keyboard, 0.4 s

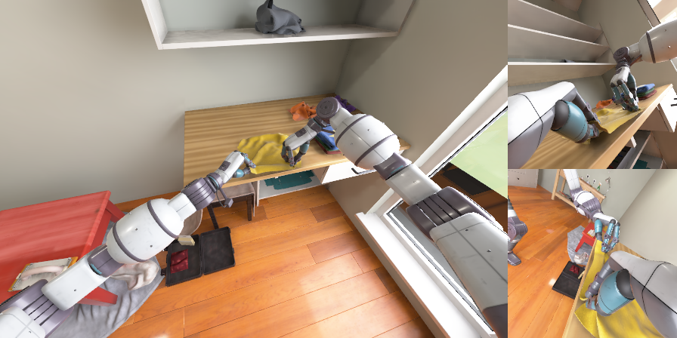R 169 524 549, -3 100 -3, -98 -3 -18, 0, tips 20 44 154, 29 60 154, 6 60 154. L -16 507 503, 53 66 53, -24 72 -65, 0, tips 21 -48 154, 32 -63 155, 5 -58 154. Base. Head 0 46. Camera 1350, 0 72 69, 100 0 0

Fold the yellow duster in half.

R> d1 f4 k1 q1 j1
